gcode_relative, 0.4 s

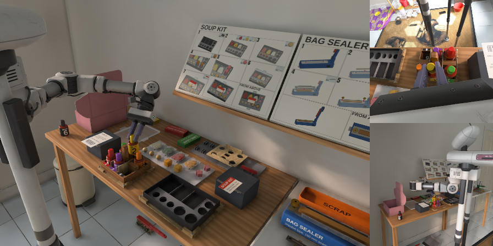R 538 -241 136, -70 11 -71, 17 99 -1, 20. Base. Camera -288 -680 660, 87 23 -44, 27 -96 3

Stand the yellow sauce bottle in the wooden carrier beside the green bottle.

G91 G1 X-8.6 Y4.5 Z-4.0 A0.0 B0.0 C0.0 S0.4
